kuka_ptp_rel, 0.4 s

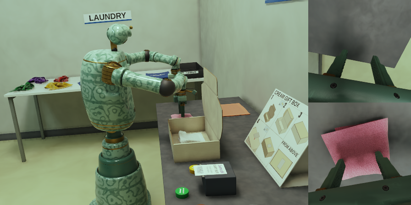R joints 82 25 -90 100 109 -105 104, 446 -78 47, -2 -1 -100, 7 -100 0, 64. L joints 96 57 -96 109 119 -101 -7, 455 280 113, 0 -1 -100, -100 1 0, 50. Torso joints 338. Base. Camera 269 -1857 638, 1 96 -27, 100 -3 -8

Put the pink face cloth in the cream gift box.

R: PTP_REL {A1 -0.45, A2 -0.06, A3 -0.04, A4 -0.48, A5 -0.61, A6 0.51, A7 -0.71}
R: GRIP(67.2)
